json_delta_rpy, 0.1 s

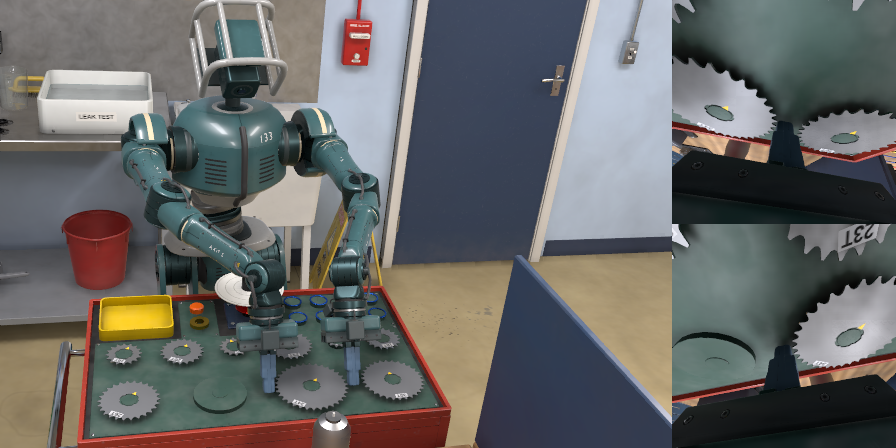R 712 -99 981, 40 -4 -91, 13 99 1, 0. L 735 66 982, 53 -8 -84, 15 99 0, 0. Base. Camera 1818 -488 1898, -82 37 -43, 37 93 9

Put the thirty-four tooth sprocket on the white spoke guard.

{"right": {"position": {"x": 0.0, "y": 1.9, "z": -0.5}}, "left": {"position": {"x": -0.3, "y": -1.3, "z": 0.3}}}
